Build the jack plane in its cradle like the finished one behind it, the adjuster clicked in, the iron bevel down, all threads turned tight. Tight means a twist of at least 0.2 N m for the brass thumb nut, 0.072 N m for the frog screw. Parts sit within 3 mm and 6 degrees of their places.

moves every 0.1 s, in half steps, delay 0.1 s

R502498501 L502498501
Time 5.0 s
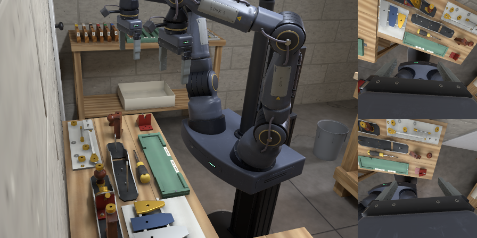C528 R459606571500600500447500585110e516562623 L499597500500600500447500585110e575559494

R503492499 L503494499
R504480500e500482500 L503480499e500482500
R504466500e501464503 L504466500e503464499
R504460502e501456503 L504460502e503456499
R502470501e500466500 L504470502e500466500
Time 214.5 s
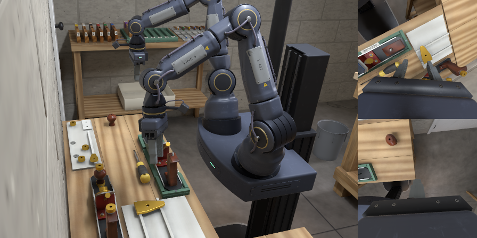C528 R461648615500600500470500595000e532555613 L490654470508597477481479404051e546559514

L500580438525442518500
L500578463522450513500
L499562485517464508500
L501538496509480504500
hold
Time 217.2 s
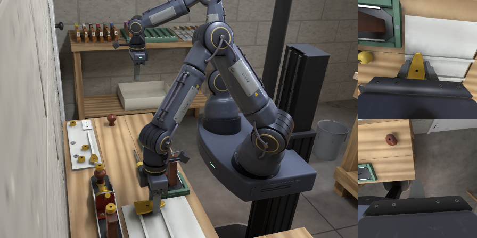C528 R462648615500600500470500595000e532555613 L490683456500600500529500404039e526567495

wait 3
L502500499
hold
hold
L502472499
L502444500500502500500
L502420511494514499500
L503410523487530495500
L503412548478548489500
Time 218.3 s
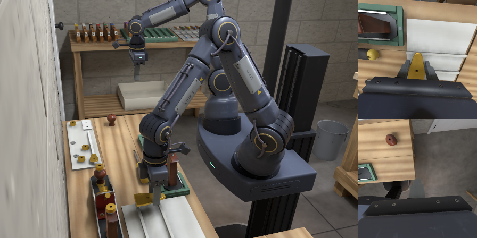C528 R462648615500600500470500595000e532555613 L490674457501600498526498403039e532563498

L502422570473558483500
L502438589472562481500
L503454595476558480500
L503466603479556477500
L502474605479552475500e527518562
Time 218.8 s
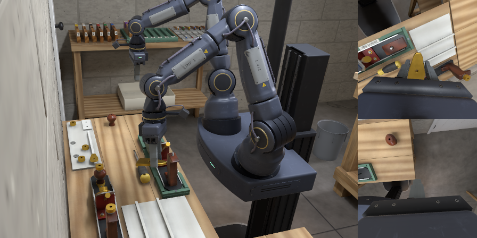C528 R462648615500600500470500595000e532555613 L490656475508596475476477406039e547560518

L502484607480550473500
L501492609482548471500
L501502609483548467500
L502510607481548465500
L503522603481550459500
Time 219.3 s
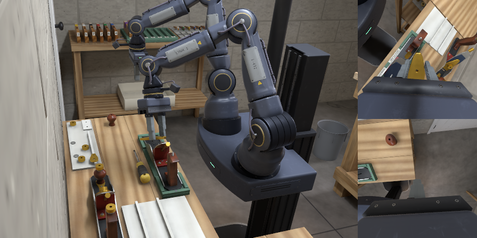C528 R462648615500600500470500595000e532555613 L490653504515587453432475432039e551567535

L503532593482550455500
L502548572485544458500
L503556548489532467500
L506554512494516480500
L510542484
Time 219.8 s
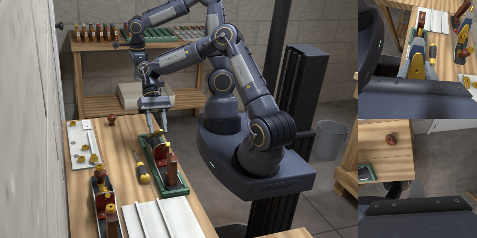C528 R461648615500600500470500595000e532555613 L490663526521571433405498468039e544583548

L509522479
hold
hold
hold
L501500496
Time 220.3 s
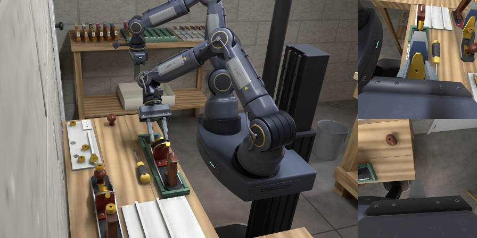C528 R462648615500600500470500595000e532555613 L491669524522570432405501470039e542585549

L502502492501500502500
L504504491
L506502493
L503502495
L503502495
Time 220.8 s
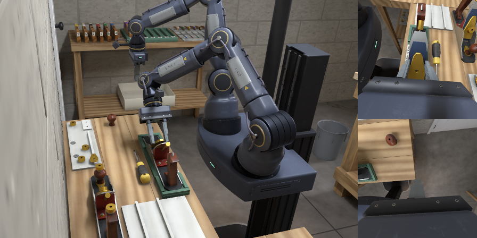C528 R462648615500600500470500595000e532555613 L491670522522571432405500470039e542585549

L503502495
hold
hold
L503502497
L504506493
L507508489
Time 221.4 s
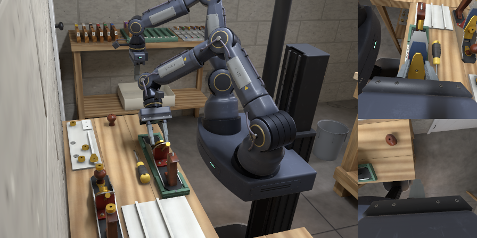C528 R462648615500600500470500595000e532555613 L491671521521571432405500470039e542585549

L507508489
hold
hold
L503502497500500500510
L503502497500500500508
hold
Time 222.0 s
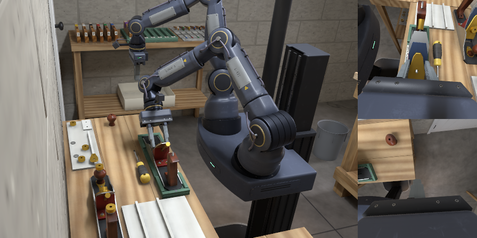C528 R462648615500600500470500595000e532555613 L492672520522570432405500470039e542585549

hold
L502498499
L500480510
R501498494 L496458518502502499500
R491506475 L502436500512512493500
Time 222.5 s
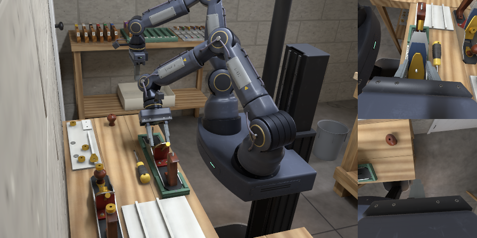C528 R462648615500600500470500595000e532555613 L491670521522571433405500470047e542585549

R479514450500500500510 L512426466522524485500
R468522425500500500508 L522430433527532482500
R460528408500500500513 L528440414529534480500
R457530402 L532456405527532482500
R458530400500500500518 L531464401524532483500
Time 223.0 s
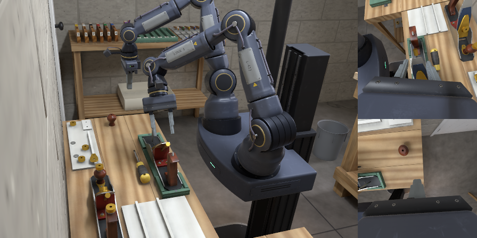C528 R454654599500600500470500595005e523556610 L495653508518581444402518495047e549566532

R457530402 L532472399522530487500
R457530402500500502518 L534476397521530489500
R457530404 L534480397521528490500
R457530402500500502506 L535484395519528490500
R457530404 L534486397518528492500
